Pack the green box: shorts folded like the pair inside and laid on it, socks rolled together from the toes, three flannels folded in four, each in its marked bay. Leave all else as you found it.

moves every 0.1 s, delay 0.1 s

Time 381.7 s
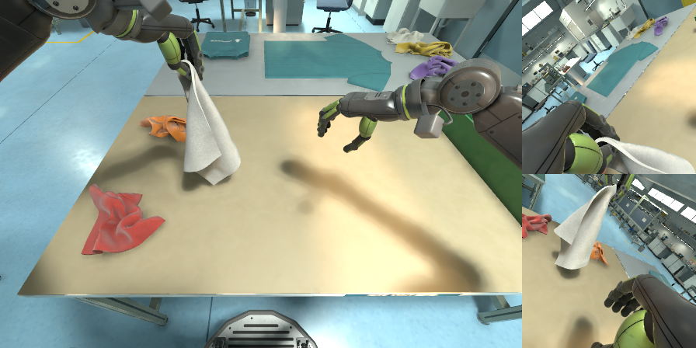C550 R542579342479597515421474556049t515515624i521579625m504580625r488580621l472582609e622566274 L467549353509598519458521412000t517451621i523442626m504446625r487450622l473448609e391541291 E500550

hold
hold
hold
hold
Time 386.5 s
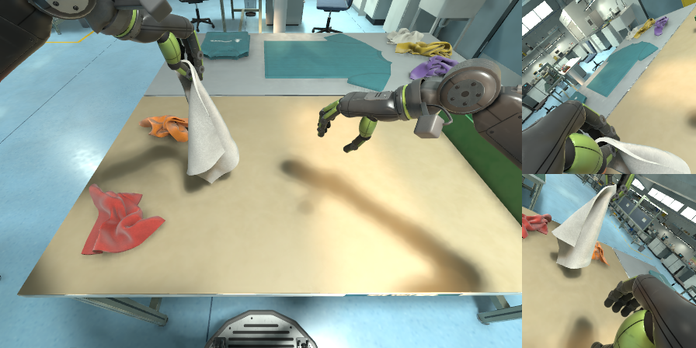C550 R542579343479597515421474556049t515515624i521579625m504580625r488580621l472582609e622566274 L467549353509598519458521412000t517451621i523442626m504446625r487450622l473448609e391541291 E500550

R494502499494508513500 L505497500500508500500
R493503499494508513500 L505497500500508500500
R493503499493507513500 L505496499500508500500
R493502499493507513500t500501500i500499500l500499500 L504497500500507500500
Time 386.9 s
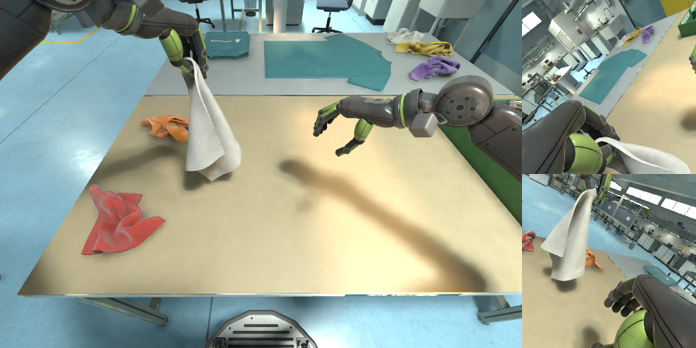C550 R539581342462592509434466567049t515515624i521579625m504580625r488580621l472582609e623568271 L469548353511598518448521417000t517451621i523442626m504446625r487450622l473448609e391542292 E500550

R494503499493508513500m500499500 L504497500500507500500
R493503499493508513500 L504497500500507499500
R493503499493508513500e503503493 L504496499500508499500
R493503499494508513500t500501500r499499500 L504497500500508500500
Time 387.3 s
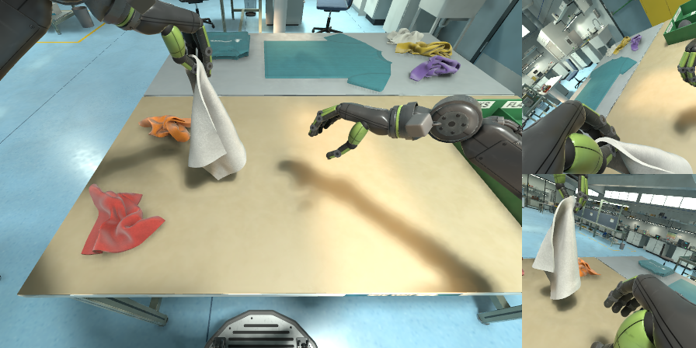C550 R535582342445583504450463578048t515515624i521578625m504579625r488580621l472581609e624571268 L471547353513598516440521423000t517451621i523442626m504447625r487450622l473448609e392542293 E500550

R493503498494507513500t499500500 L505497500500507500500
R493504498493507512500t499500500r500499500 L505497500500507500500
R493503499493508512500t500499500 L504497500500508500500m500508496
R493503499493508513500t501500500m500499500 L504497500500508500500
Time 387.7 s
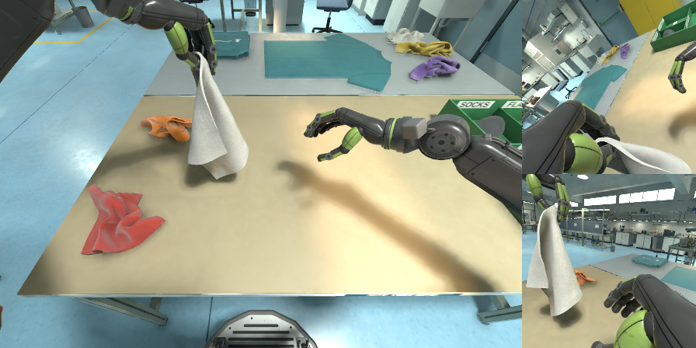C550 R532583342431572504466463586048t515516624i521578625m504579625r487579621l472581609e625572265 L474546354515598514431521430000t517451621i523442626m504447625r487450622l473448609e394543294 E500550

R492504498493508513500 L504497499500507500500
R492504498493508513500 L504497499500507500500i496523490
R493503498494508513500 L504497500500507500500t503474485
R492503498494507513500t500501500l500499500 L505497500500508500500
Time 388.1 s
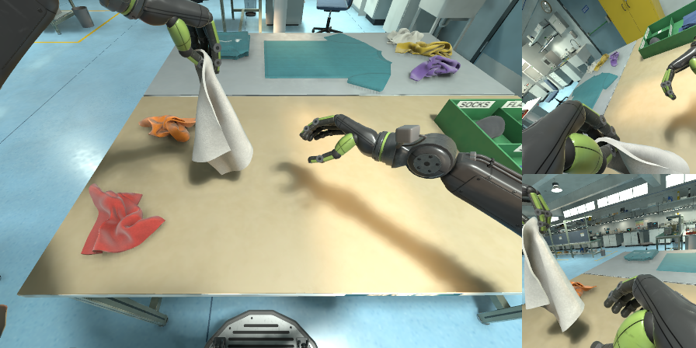C550 R528585342418557506484467593047t515515624i521578625m504578625r488579621l472581609e625575263 L476546354516598513424520438000t517451621i523442626m503447624r487450622l473448609e396543296 E500550

R492504498493507513500i500499500 L505497500501508500500
R492504498493507513500 L504497500500507499500e503498502
R491504498493508513500 L504497500500507499500t503474484e504499503
R491503498493508512500t500501500r500499500 L504496500500507500500
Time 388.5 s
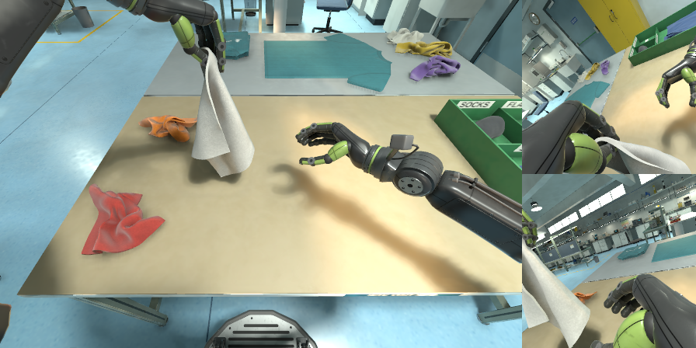C550 R525586342409541510499475597046t515516624i521578625m504578625r488579621l472580609e623582261 L478545354518598511418521447000t517451621i523441627m503447624r487450622l473448609e398543298 E500550

R491504498493508512500 L505497500500508500500
R491504498493507513500 L504497500500508500500
R491504497493507513500 L504498500500507500500
R491503497493508513500t500501500l500499500 L504497500500507500500
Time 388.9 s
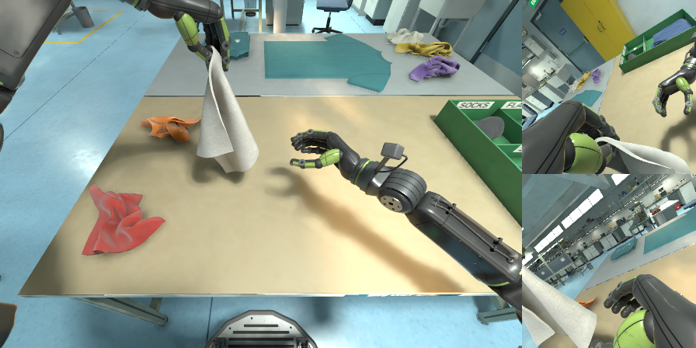C550 R521588341405525517514487598046t516517624i521577625m504578625r488578621l472580609e615598256 L480544355519598509412521457000t517451621i523441627m503447624r487450622l473448609e401544300 E500550

R491503497493508513500t499500500m500499500 L505497499500508500500
R492503498494507512500 L504497499500507500500
R495502499497505507500 L503498500500504500500
hold
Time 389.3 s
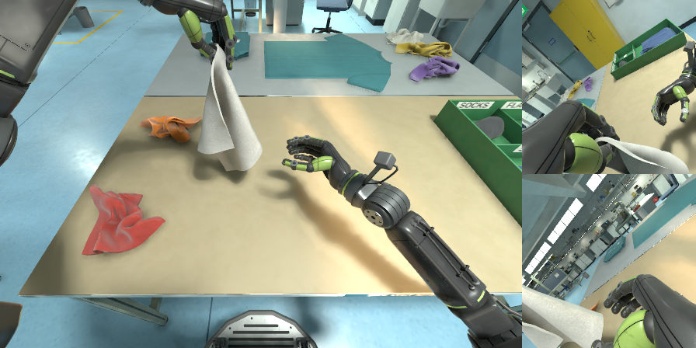C550 R518589341404510526526499597045t515517624i521577625m504577625r488578621l472579609e602613250 L482544355520598507408521466000t517450621i523441627m503447624r487450622l473448609e405544302 E500550

hold
hold
hold
hold
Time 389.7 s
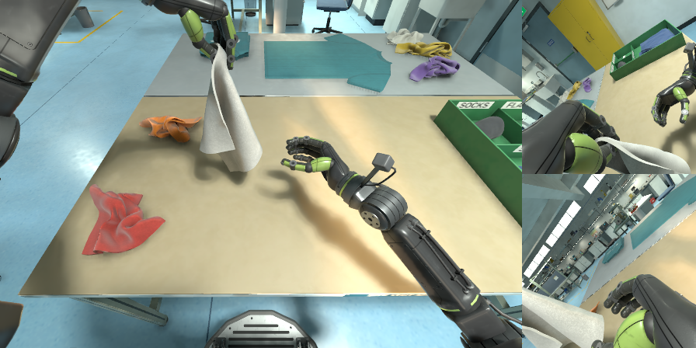C550 R518589341404509527527500596045t515517624i521577625m504577625r488578621l472579609e600615248 L482544355520598507408521467000t517450621i523441627m503447624r487450622l473448609e406543303 E500550

hold
hold
hold
hold
